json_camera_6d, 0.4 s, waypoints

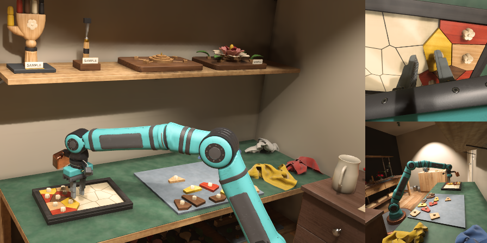R -417 286 1684, -10 95 30, -63 17 -76, 30. Camera 896, 10 -95 -30
{"arm": {"position": [-0.417, 0.286, 1.684], "rotation": [0.768, 0.267, -0.582, -0.632, 0.173, -0.755], "gripper": 0.030}}

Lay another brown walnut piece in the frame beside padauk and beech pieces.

{"arm": {"position": [-0.262, 0.278, 1.728], "rotation": [0.842, 0.242, -0.483, -0.531, 0.203, -0.823], "gripper": 0.030}}
